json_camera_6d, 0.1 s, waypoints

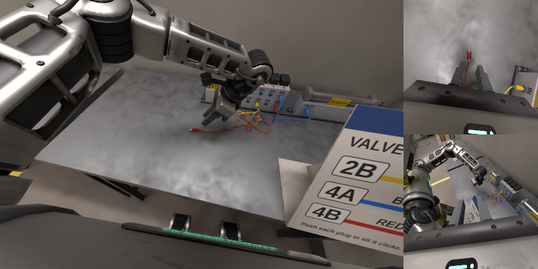R 362 -72 58, -78 -6 62, 47 -71 53, 28. L 15 -55 457, -51 45 74, 16 -79 59, 28. Base. Head 8 53. Camera 406, 0 -60 -80
{"right": {"position": [0.362, -0.072, 0.058], "rotation": [-0.412, -0.703, -0.579, 0.470, -0.709, 0.526], "gripper": 0.028}, "left": {"position": [0.015, -0.055, 0.457], "rotation": [-0.846, -0.416, -0.335, 0.156, -0.793, 0.589], "gripper": 0.028}, "base": [0.000, 0.000, 0.000], "head": [0.142, 0.931]}

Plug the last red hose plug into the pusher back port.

{"right": {"position": [0.362, -0.071, 0.058], "rotation": [-0.412, -0.703, -0.579, 0.470, -0.709, 0.526], "gripper": 0.028}, "left": {"position": [0.007, -0.052, 0.464], "rotation": [-0.856, -0.329, -0.399, 0.031, -0.803, 0.596], "gripper": 0.028}, "base": [0.000, 0.000, 0.000], "head": [0.135, 0.919]}
